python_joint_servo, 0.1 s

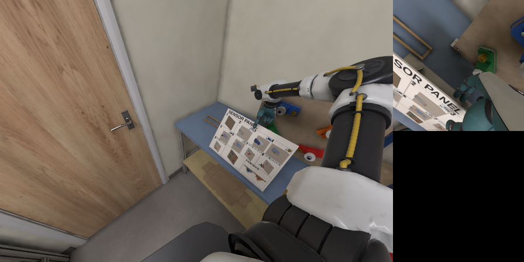R joints -35 115 79 115 -57 68, 384 -615 1071, -11 49 -86, 22 -84 -51, 41, tips 15 18 124, 23 75 126, 6 74 125, -10 41 61, -22 40 55. Torso joints 434. Base. Head -30 42. Camera 65 -49 1544, 64 -37 -67, -50 -87 0
arm.servo_j([-0.608, 2.010, 1.373, 1.999, -0.990, 1.185])
arm.gripper.move(0.041)
arm.move_thumb(0.015, 0.018, 0.124)
arm.move_index(0.023, 0.075, 0.126)
arm.move_middle(0.006, 0.074, 0.125)
arm.move_ring(-0.010, 0.041, 0.061)
arm.move_little(-0.022, 0.040, 0.055)
torso.move(0.434)
base.move(0.000, 0.000, 0.000)
head.move(-0.521, 0.732)

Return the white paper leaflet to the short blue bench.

arm.servo_j([-0.574, 2.013, 1.357, 2.005, -1.031, 1.169])
arm.gripper.move(0.042)
arm.move_index(0.024, 0.075, 0.126)
arm.move_middle(0.006, 0.075, 0.125)
arm.move_ring(-0.010, 0.041, 0.063)
arm.move_little(-0.021, 0.039, 0.058)
